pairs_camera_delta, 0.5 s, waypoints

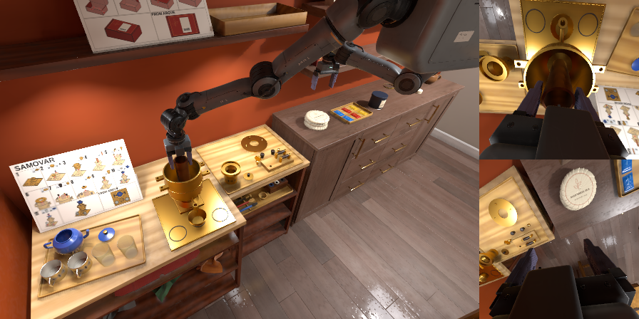R 429 -383 1274, -3 74 67, 96 -17 22, 94. L -241 15 1012, -3 74 68, -93 24 -30, 63. Base. Camera 1732, 3 -74 -67

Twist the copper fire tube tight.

R: position x=+0 y=+0 z=+0 | L: position x=+0 y=-1 z=+0 rotation rx=+1.6 ry=-45.6 rz=-41.5 | base forward=+0 left=+0 turn_left=+0.0
